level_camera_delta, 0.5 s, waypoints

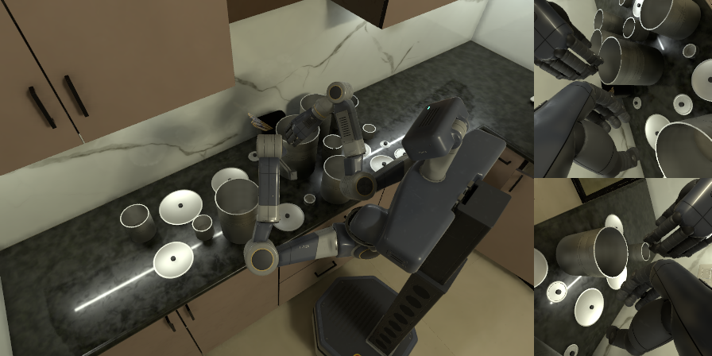R 98 893 934, -21 87 44, -74 16 -66, 34, tips 15 22 124, 21 71 125, 4 72 126, -12 72 122, -28 74 109. L -20 892 810, -45 87 20, -62 -15 -77, 34, tips 15 -22 124, 21 -71 126, 4 -72 125, -12 -72 122, -27 -74 109. Base. Camera 1321, -1 77 64, 100 2 0

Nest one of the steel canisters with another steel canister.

R503499500500500500501t500500500i500499501m500500500r500499500l500501501 L504498500500500500500t500500500i500499500m500500500r500500500l500500500 B534517534
